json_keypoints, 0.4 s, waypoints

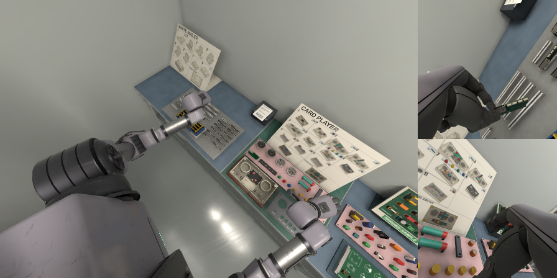R 619 -190 138, 34 -19 -92, 88 -27 38, 96, tips 15 -12 123, 26 105 124, 5 106 125, -16 106 122, -40 102 103. L 464 546 150, -5 42 -90, -99 -14 -1, 0, tips 22 -38 125, 21 -53 124, 5 -36 73, -11 -33 67, -26 -32 63. Base. Camera 193 51 869, 23 36 -90, 84 -55 0
{"right": {"points": [578.3, -166.9, 248.8, 568.1, -174.1, 116.1, 670.7, -205.1, 160.6], "thumb": [15.0, -12.1, 123.1], "index": [25.9, 105.4, 124.4], "middle": [5.0, 106.3, 125.3], "ring": [-16.1, 106.2, 121.7], "little": [-39.7, 102.0, 103.2]}, "left": {"points": [469.6, 494.9, 258.2, 453.8, 544.2, 149.5, 473.6, 547.1, 149.7], "thumb": [21.7, -37.6, 124.5], "index": [20.9, -52.9, 124.3], "middle": [5.0, -35.5, 72.5], "ring": [-10.6, -32.6, 67.0], "little": [-25.8, -31.9, 62.5]}, "base": [0.0, 0.0, 0.000]}

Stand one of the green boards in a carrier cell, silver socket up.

{"right": {"points": [578.1, -166.8, 248.8, 568.0, -174.1, 116.1, 670.5, -205.1, 160.8]}, "left": {"points": [414.8, 487.9, 232.0, 393.1, 586.0, 165.7, 412.9, 588.3, 165.6], "thumb": [21.7, -44.3, 122.8], "index": [20.1, -45.2, 121.3], "middle": [5.0, -34.9, 72.8], "ring": [-10.9, -32.4, 66.8], "little": [-25.4, -31.6, 61.8]}}
